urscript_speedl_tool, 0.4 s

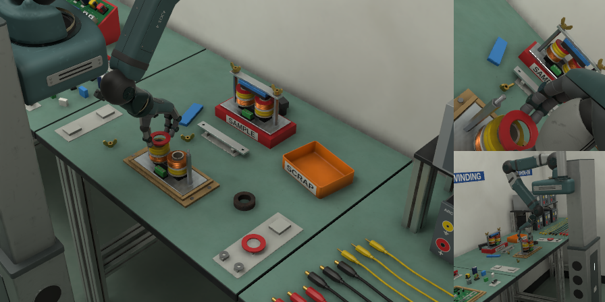R -170 1033 1351, 1 100 1, 69 -1 73, 46, tips 15 16 124, 24 77 125, 6 76 125. Base. Camera 1136, 0 62 78, 100 1 0

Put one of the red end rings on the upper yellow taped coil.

speedl(in_tool([0.008, -0.001, 0.005, 0.01, 0.00, -0.03]), a=5)
rq_move(173)
set_thumb([0.000, 0.000, 0.000])
set_index([0.000, 0.000, 0.000])
set_middle([0.000, 0.000, 0.000])
set_base([0.000, 0.000, 0.000])
